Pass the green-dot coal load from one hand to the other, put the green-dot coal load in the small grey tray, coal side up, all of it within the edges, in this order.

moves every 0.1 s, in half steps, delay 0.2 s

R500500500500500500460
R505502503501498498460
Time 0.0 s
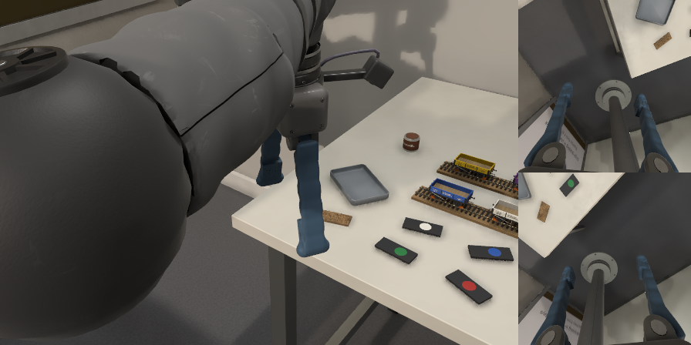C533 R505591368500600500530500405124e480526288 L474584461500600500531500405124e406535506

R511506509503496495460
R525516520506490490463
R539526531509484485500
R557538545512480481500
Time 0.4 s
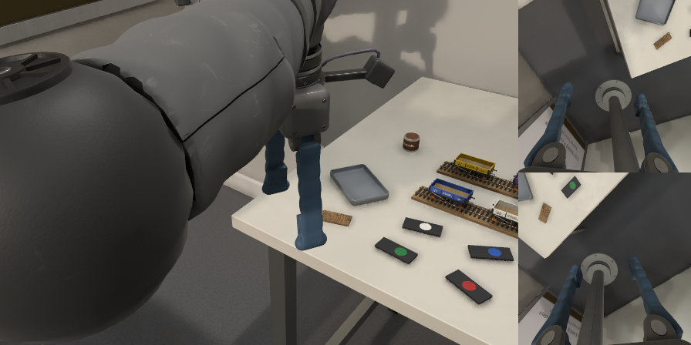C533 R506592368502600501532500405085e480526288 L474584461500600500531500405124e406535506

R571546556513478480500
R581550564514478478500
R585554569514478478500
R587554568515478476500
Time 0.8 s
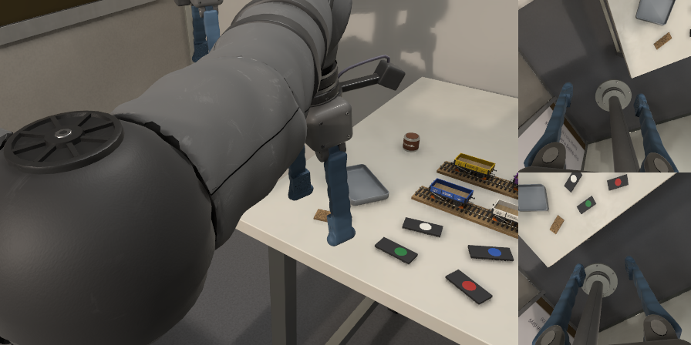C533 R517598377512599508543502410082e482534291 L474584461500600500531500405124e406535506

R586556570515478476500
R586562567515478476500
R585570569515478476500
R581578564515478476500
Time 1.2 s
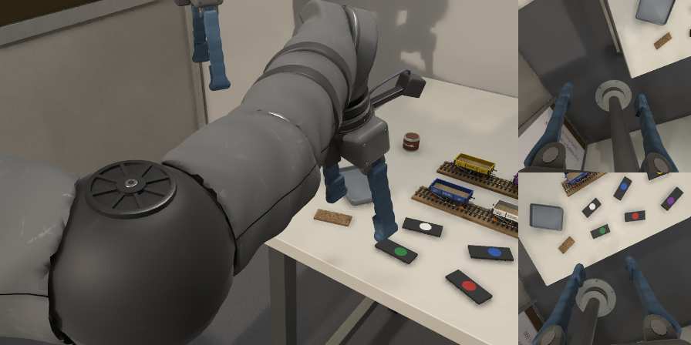C533 R532608389522596518556503417082e482545300 L474584461500600500531500405124e406535506

R574582560515478476500
R561576547514480478500
R543564533513484480500
R527544521509490485500
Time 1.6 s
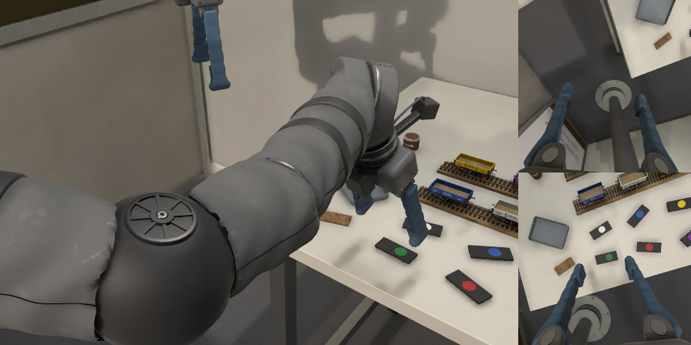C533 R545622400530591530567502426082e481556310 L474584461500600500531500405124e406535506

R513526510505494491500
hold
hold
hold
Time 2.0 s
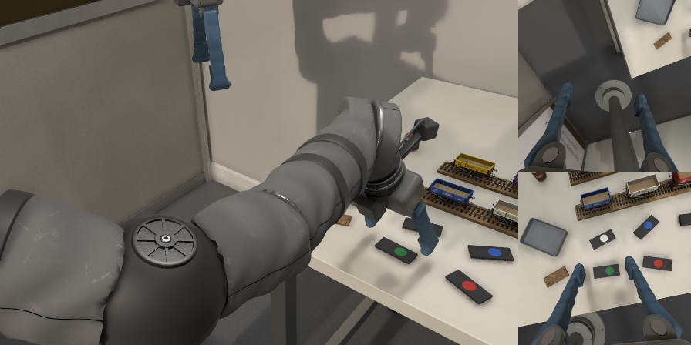C533 R550629404534587536572500430082e479563313 L474584461500600500531500405124e406535506

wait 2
R500508500
R500516500
R500526500
R500530500
